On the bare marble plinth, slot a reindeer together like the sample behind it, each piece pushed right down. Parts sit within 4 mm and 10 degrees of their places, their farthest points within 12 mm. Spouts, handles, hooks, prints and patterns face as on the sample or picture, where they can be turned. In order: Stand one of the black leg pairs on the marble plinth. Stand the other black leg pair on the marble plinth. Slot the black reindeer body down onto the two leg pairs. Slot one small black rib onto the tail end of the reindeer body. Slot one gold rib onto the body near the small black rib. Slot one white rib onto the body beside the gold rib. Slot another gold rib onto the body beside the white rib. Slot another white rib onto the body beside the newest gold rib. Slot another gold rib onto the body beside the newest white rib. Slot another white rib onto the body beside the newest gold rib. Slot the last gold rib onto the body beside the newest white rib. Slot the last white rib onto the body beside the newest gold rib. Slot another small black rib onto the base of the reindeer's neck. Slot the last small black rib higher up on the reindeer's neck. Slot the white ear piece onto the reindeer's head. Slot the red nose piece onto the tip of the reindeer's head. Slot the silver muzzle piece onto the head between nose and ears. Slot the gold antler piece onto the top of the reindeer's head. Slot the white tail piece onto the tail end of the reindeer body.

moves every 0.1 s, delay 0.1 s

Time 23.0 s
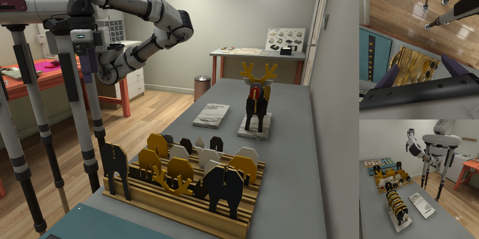C525 R436545417500600500482500598110e499515474

hold
R500498500
R500492500e500492500
R500485500e500484500
R500479500e500479500
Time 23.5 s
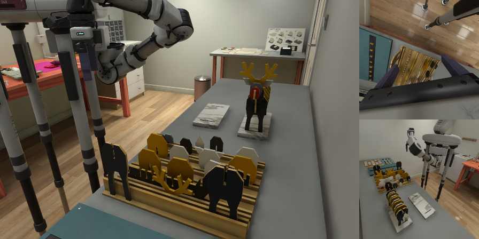C525 R436541417500600500482500598110e499511474

R500475500e499477500
R500475500e499477500
R500477500e499478500
R500479500e500480500
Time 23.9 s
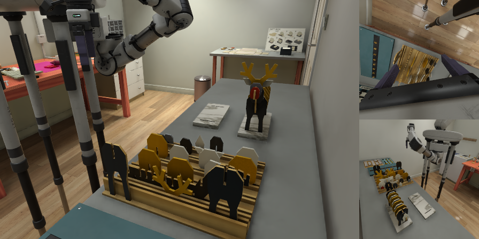C525 R436531417500600500482500598110e499502474

R500481500e500481500
R500482500e500481500
R500482500e500481500
R500481500e500481500
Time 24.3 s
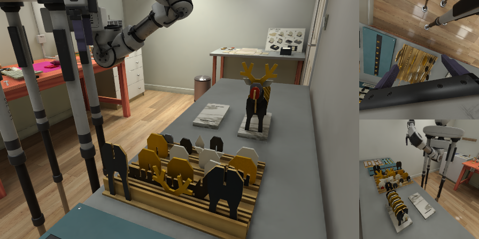C525 R436522417500600500482500598110e499493474

R500482500e500481500
R500485500e501483500
R500492500e502488500
hold
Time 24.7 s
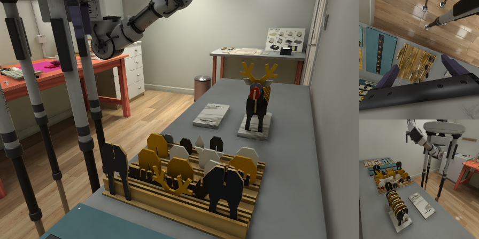C525 R435516417500600500482500598110e499486474

hold
hold
hold
hold
B499500496
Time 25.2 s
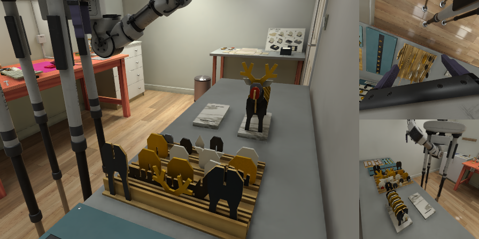C525 R435516417500600500482500598110e499486474

B496499487
B493497474
B489495461
B486494449
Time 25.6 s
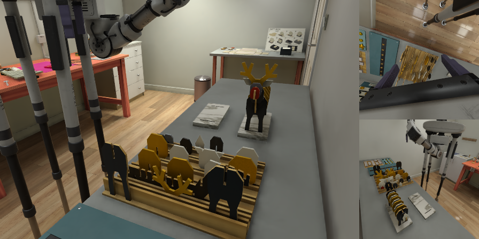C525 R427516411500600500489500599110e495486463

B484494440
B482494434
B480494430
B480493428
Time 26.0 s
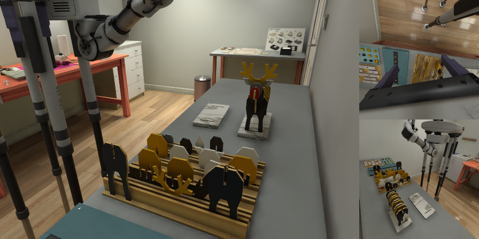C525 R403516397500600500509500600110e479486435

B480493429
B481493432
B483494438
B486495446
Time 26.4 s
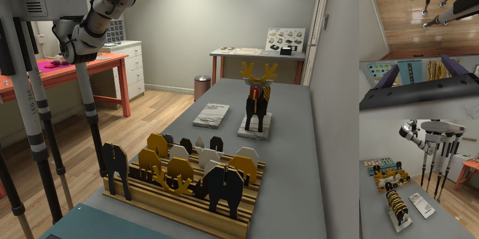C525 R374516388500600500529500596110e457486409

B488496456
B491497468
B495498481
hold
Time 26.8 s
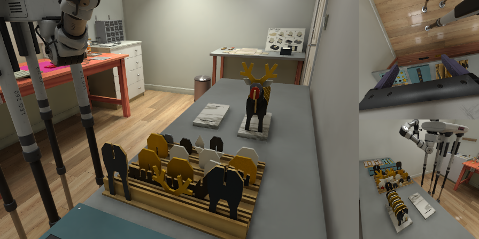C525 R360516386500600500539500592110e444486398

hold
hold
hold
hold
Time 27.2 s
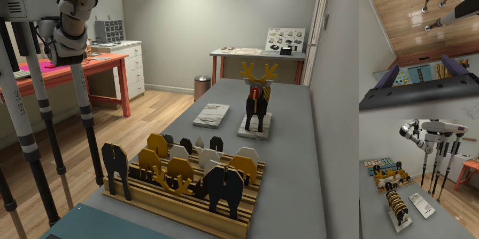C525 R360516386500600500539500592110e445486398

hold
R500498500
R501496500500499500460
R508496500500494500460
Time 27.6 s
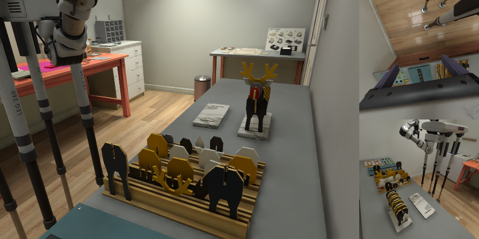C525 R360515386500600500539500592110e445486398

R517499499500489500460
R521504498500485500500
R521508498500482500460
R520510498500481500460
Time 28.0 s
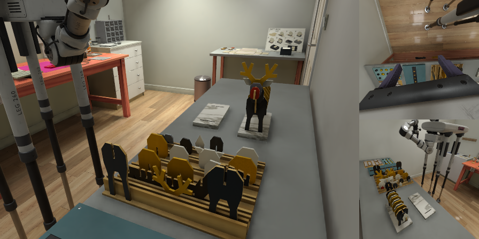C525 R368517385500600500518500598080e452485404

R520510499500481500460
R521511499500481500460
R521511498500481500473
R520511498500481500500
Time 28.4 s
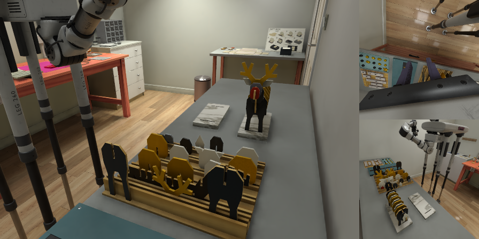C525 R377521384500600500489500599024e460486412

R520511498500481500500
R520510498500481500500e515513508
R520510498500481500500e515517505
R521511498500481500500e514510513
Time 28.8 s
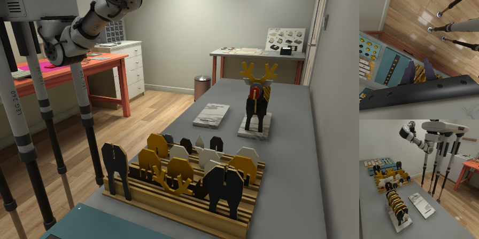C525 R386526384499600500461500592024e467490418

R521511499500481499500e512503518
R520510499500481499500
R520511498500481500500
R520511498500481500500
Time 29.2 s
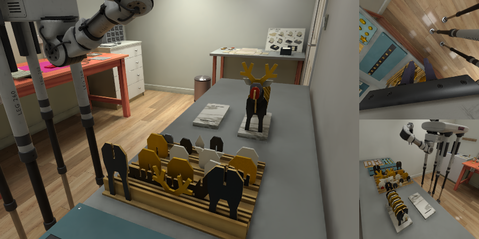C525 R395531383500600500436500577024e472491426

R520511498500481500500
R520511499500481500500
R520511499500481500500
R521510498500481500500
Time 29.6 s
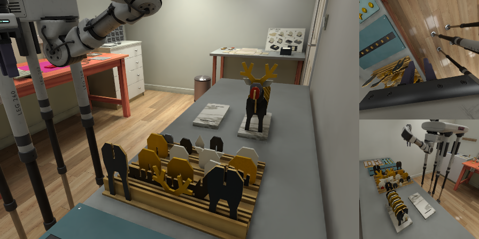C525 R404536383500600500416500555024e476492435

R521510498500481500500e507503517
R520511498500481500500e510514510
R520511498500481500500e510517508
R520511498500481500500e507510512
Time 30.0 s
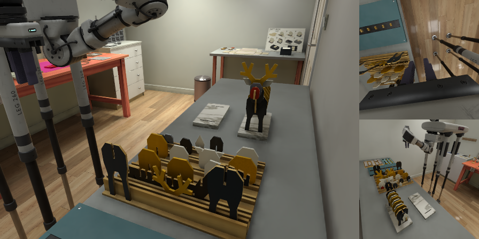C525 R413541382500600500404500528024e480496441

R520511499500481499500
R520510499500481500500
R521510498500481500500
R521511498500481500500
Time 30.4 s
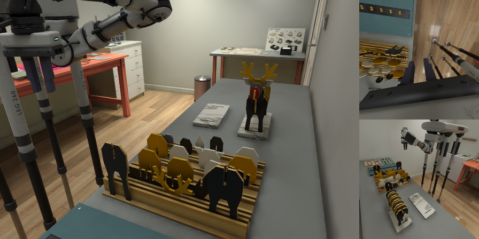C525 R422545381500600500400500499024e482497448

R520511499499481500500
R520511499499481499500
R520511498500481499500
R521510498500481500500
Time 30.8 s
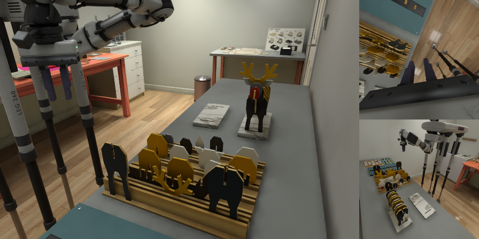C525 R431550381500600500404500471024e482496454

R521510498500482500500e503505511
R520511498500481500500e507517506
R520511498500481500500e507519505
R520511498500481500500e504510508
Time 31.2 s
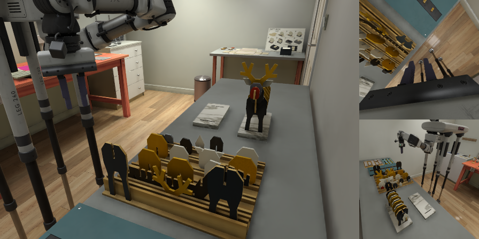C525 R440555380500600500417500445024e484502458

R520511499500481500500e501502509
R520511499500481500500e501501509
R519513498500481499500
R518515498500482499500
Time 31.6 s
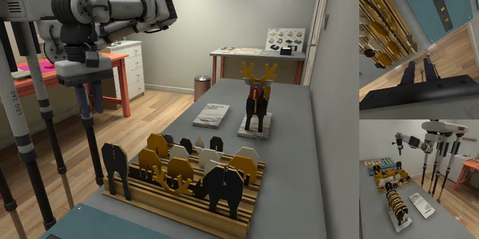C525 R448560379500600500436500423024e485503461

R517516498500483500500
R515519499499486500500
R512522500499489500500
R507519500500493500500
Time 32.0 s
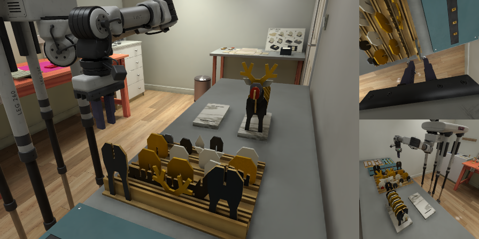C525 R455569379500600500455500411024e486505464

R503512499500497500500
R500505499500499500500
hold
R500500501
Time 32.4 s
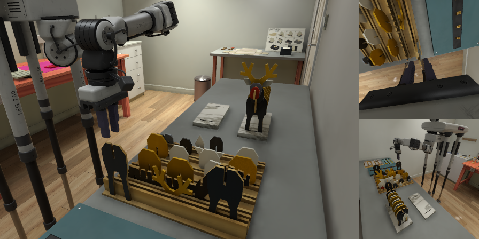C525 R456572379500600500457500410024e486506463

hold
R500500500
hold
R500504500
R500510501
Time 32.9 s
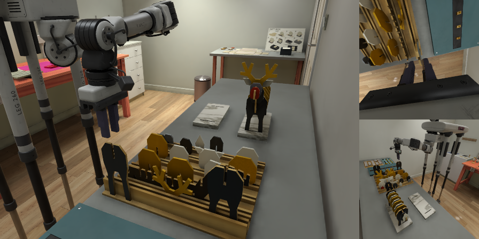C525 R456572379500600500457500410024e486507463

R500517502500499500500
R500524501
R500528501
R499528500
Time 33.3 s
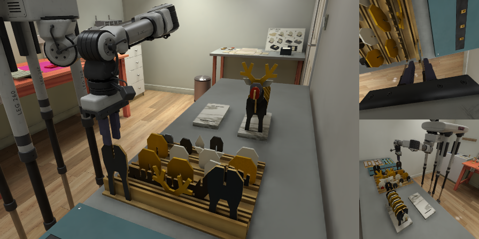C525 R456581379500600500458500409024e487511463

R499523500
R500516500
R500509500
R500503500
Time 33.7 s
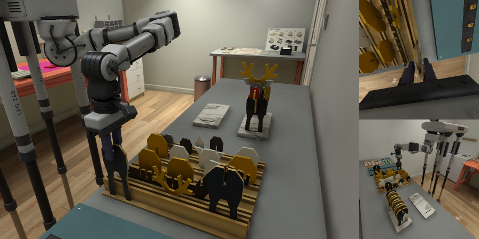C525 R456590380500600500458500409024e488514462

hold
R500500500500500500476
hold
R500500500
hold
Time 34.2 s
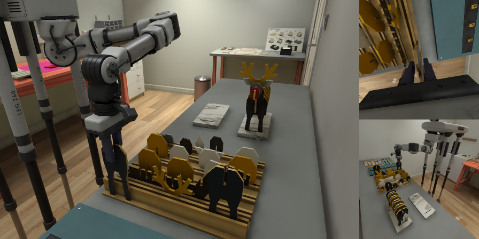C525 R455590379500600500458500409010e488514462

hold
hold
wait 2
R500491500
R500481500e499494504
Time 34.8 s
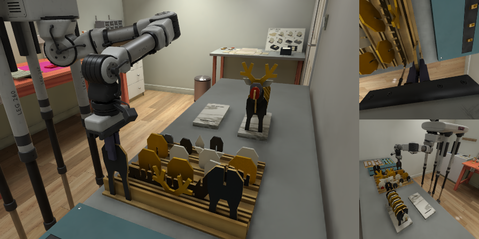C525 R455590380500600500458500409005e488514462

R500472501
R500465502
R503460506
R508458514
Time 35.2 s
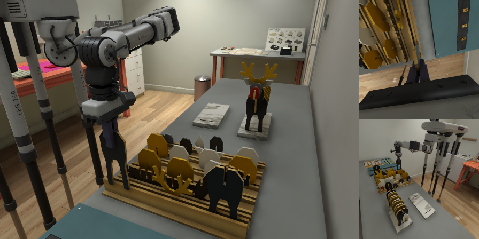C525 R456576380500600500458500409005e486507465

R515462526
R520469536
R524477543501499500500e490498550
R525482545e488503551
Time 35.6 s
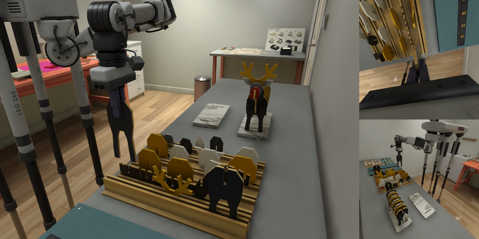C525 R463561393500600499458499409005e482503484

R526485546
R526486547
R526488547
R527491547
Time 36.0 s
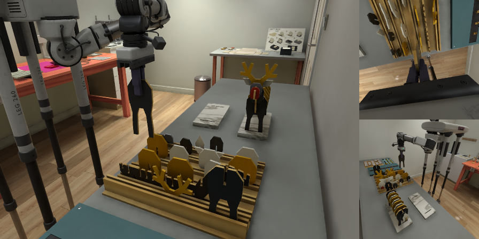C525 R474554413500600500459500409005e474505505

R527494548500499500500
R527497548
R527500548e472505534
R527504548e470498530
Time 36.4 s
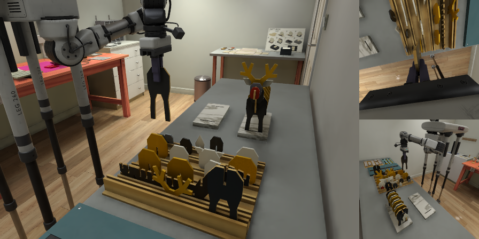C525 R485552434500600499460499409005e462509522

R527507548
R526509547
R527511547501499500500
R527512547
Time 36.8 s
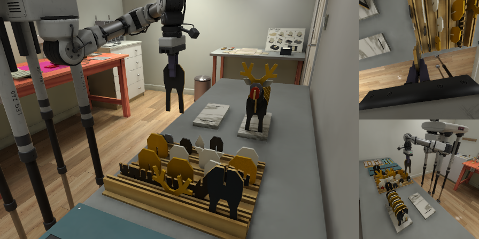C525 R497555455500600500460499408005e452513533

R526512547
R526512547
R526512547
R526512547500499499500
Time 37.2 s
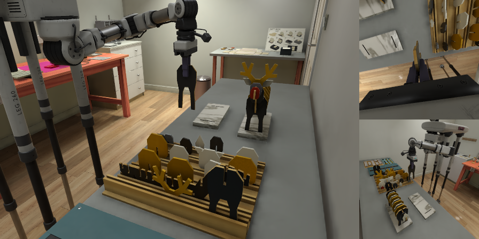C525 R508561476499600500460500408005e445518539

R527512547
R527512546
R527512546
R526512547
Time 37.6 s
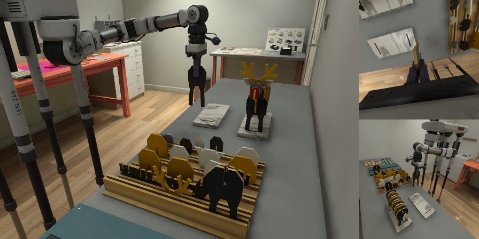C525 R520566497500600500461500408005e442521541

R526511547501499500500
R527512546
R528512546
R527512546
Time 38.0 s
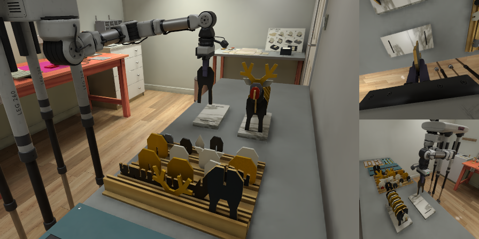C525 R531572518499600500462500408005e445524539

R527511546
R526511544
R523512539
R520512532501499499500
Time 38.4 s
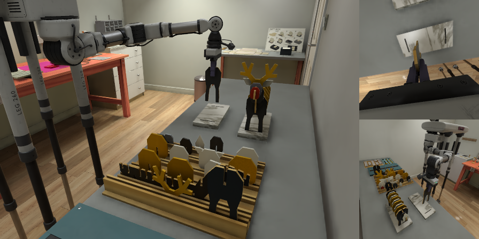C525 R541577538499600500462500407005e453526534

R514512521
R509512511
R505510504
R502508500
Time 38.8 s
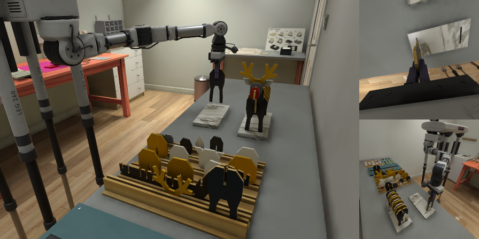C525 R546582546500600501463501407005e458528530

R501506499
R500504499
R500502499
hold
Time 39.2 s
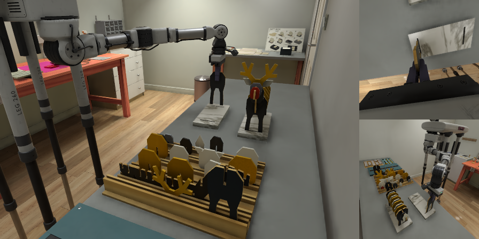C525 R547585546500600501463501407005e458529530

hold
R502500499
R503501498499500500500
R504502498
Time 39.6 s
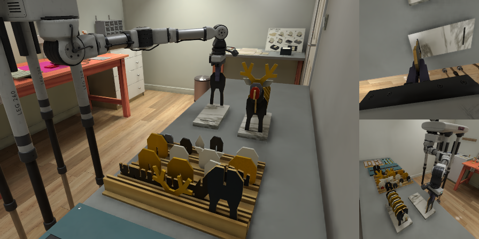C525 R547585546500600500463500407005e459529530

R503502498
R502502499
R501502500
R500503500
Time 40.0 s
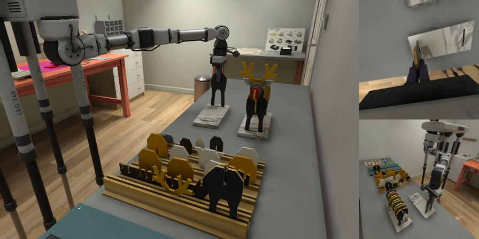C525 R548586545500600500463500407005e460530529

R500504500
R500507500
R500509500
R500510500
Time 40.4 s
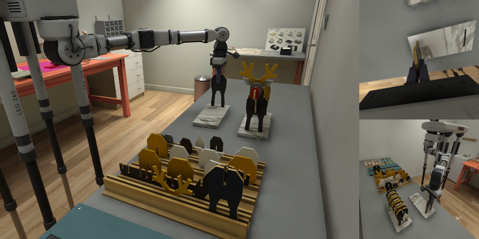C525 R548589545500600500463500407005e460531529

R500508500
R500504500499500499500
hold
hold
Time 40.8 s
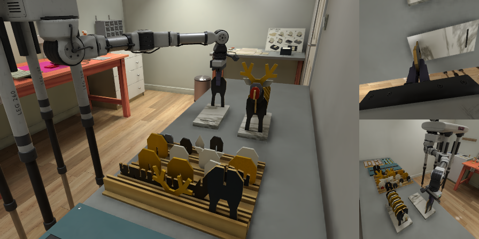C525 R548591546500600500463500407005e460532529

hold
R500502500500500500510
R500502500500500500508
hold
R500501500
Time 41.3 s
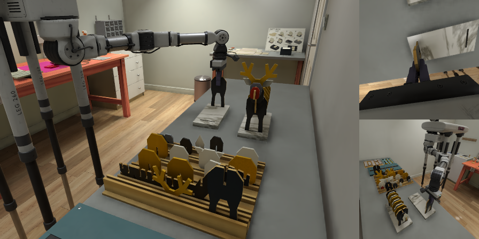C525 R548591545500600500463500407015e460532529

R500496500
R500490500
R500479500
R500466500
